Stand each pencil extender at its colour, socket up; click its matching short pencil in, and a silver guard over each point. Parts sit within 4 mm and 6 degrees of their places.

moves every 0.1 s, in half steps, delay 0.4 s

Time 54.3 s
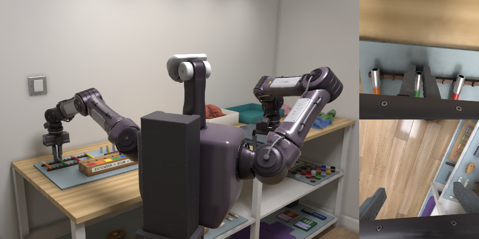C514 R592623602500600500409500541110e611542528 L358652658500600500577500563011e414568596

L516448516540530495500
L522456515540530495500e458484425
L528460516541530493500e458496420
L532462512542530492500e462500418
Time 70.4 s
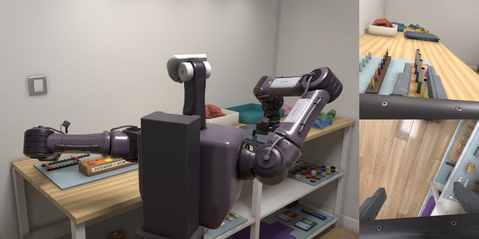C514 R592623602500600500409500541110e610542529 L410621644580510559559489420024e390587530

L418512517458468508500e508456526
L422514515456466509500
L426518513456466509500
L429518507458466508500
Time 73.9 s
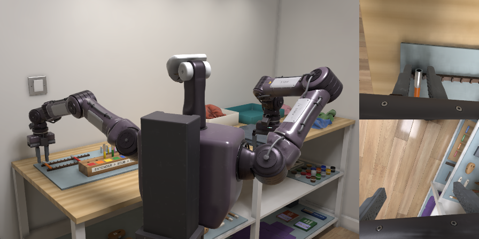C514 R592623602500600500409500541110e610542528 L345651647500600500578500563024e409570591

hold
hold
hold
hold
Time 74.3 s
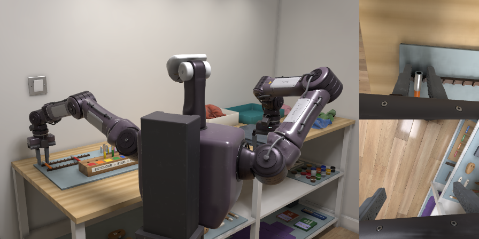C514 R592623602500600500409500541110e611542528 L345652647500600500578500563024e409570591

hold
hold
hold
L502480497
L503460499503502499500
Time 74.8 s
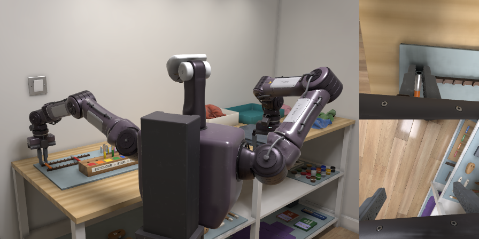C514 R592623602500600500409500541110e611542528 L345652647500600500578500563011e409570591

L506446506515512497500
L510442510529522494500
L515448513537530491500
L519456515540532491500
L524460514543534490500
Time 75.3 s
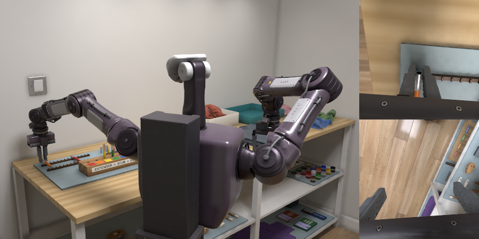C514 R592623602500600500409500541110e611542528 L345646648500600502579498562011e409566588

L528462512543534490500
L534462508542532492500
L540462502542532492500
L545464498543534490500
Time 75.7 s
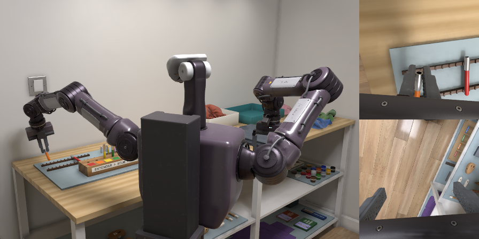C514 R592623602500600500409500541110e610542528 L348636652510595529589479539011e403559572

L549466496543534490500
L553466492543532490500
L560468488543534490500
L563468483542534492500
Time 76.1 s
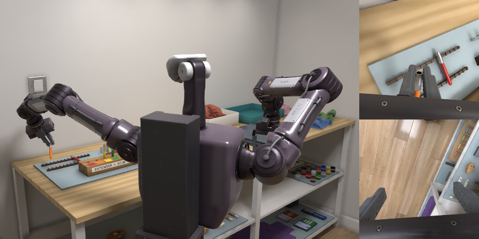C514 R592623602500600500409500541110e610542528 L356628653526580553594465506011e397562555

L567470481540534491500
L571472477541534489500
L576474472543534490500
L581476468542534492500
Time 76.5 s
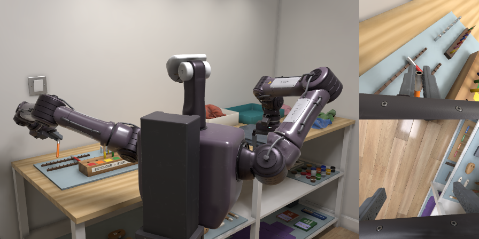C514 R592623602500600500409500541110e610542529 L368622652547558567588463470011e393569541

L584478463540532491500
L589480459541534489500
L590482457542534492500
L584488458536530493500
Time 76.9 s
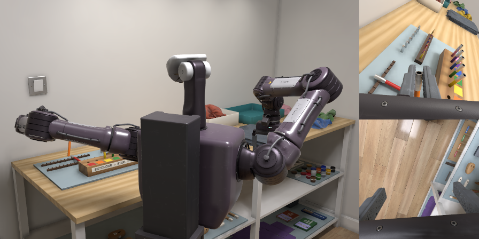C514 R592623602500600500409500541110e610542529 L384616647567532566574472439011e391580532

L572498463530524492500
L545512475519516495500
L519520488
L505514496502502501500
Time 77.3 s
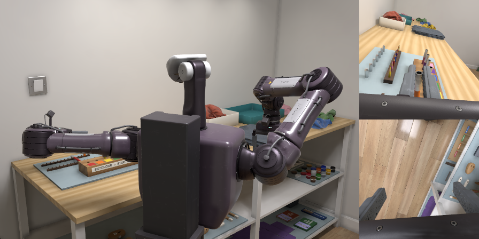C514 R592623602500600500409500541110e610542529 L404612638584508554554491416011e391591526

hold
hold
hold
hold
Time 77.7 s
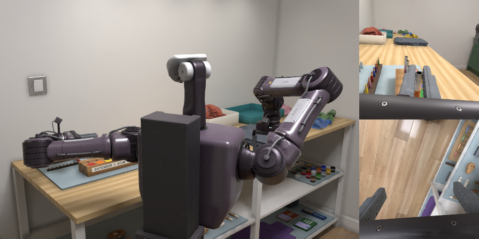C514 R592623602500600500409500541110e610542529 L412615634589500546546499411011e391595526

hold
hold
L499498497
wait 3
L501504498
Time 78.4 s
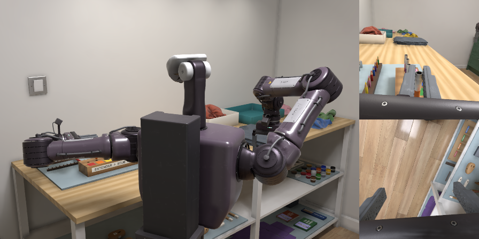C514 R592623602500600500409500541110e610542529 L412615634589500546546500411011e391595526

L501510498
L501516498
L502520497
L502526497
L502532497
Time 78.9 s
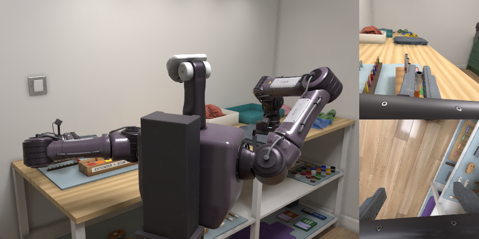C514 R592623602500600500409500541110e610542529 L411617634589500546546500411011e391595526

L501528498
L501520498500500500513
L502510497
hold
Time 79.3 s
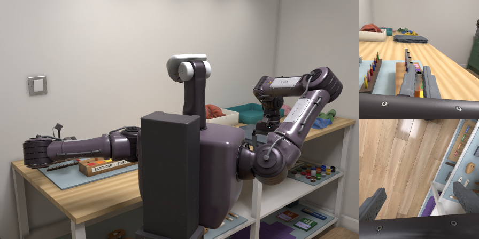C514 R592623602500600500409500541110e610542529 L412623634589500546546500411011e390597527

hold
hold
hold
hold
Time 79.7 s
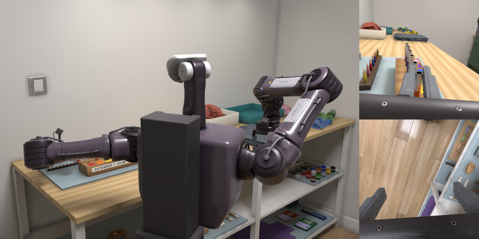C514 R592623602500600500409500541110e610542529 L412626634589500546546500411019e390597528

hold
L498480499
L494464503495498501500
L470472524481486505500
L446490545466472506500
L435502553461466508500
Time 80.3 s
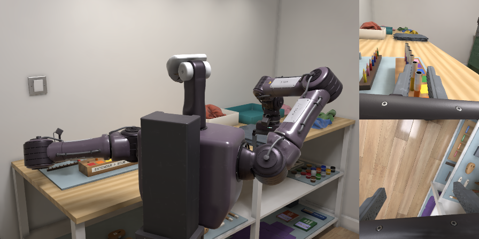C514 R592623602500600500409500541110e610542529 L411624634589500546546500411024e390597528

L434506554457466510500
L439508550457466510500
L443512546457466510500
L448514542457464510500
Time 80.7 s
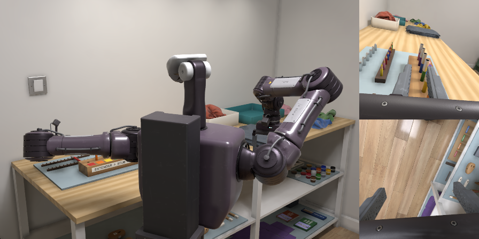C514 R592623602500600500409500541110e610542529 L401621643580515559561483422024e390588530

L452514539457464510500
L454516536457466510500
L459518532458466508500
L463520527457466510500
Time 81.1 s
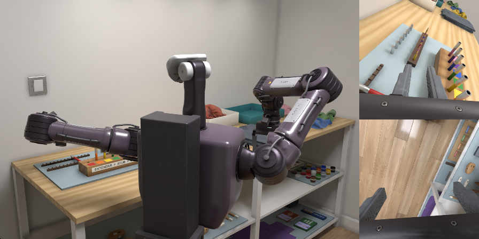C514 R592623602500600500409500541110e610542529 L388624654561542567579466449024e391576538

L467520525457466510500
L474522522459466511500
L477522517459466511500
L480520514460468509500
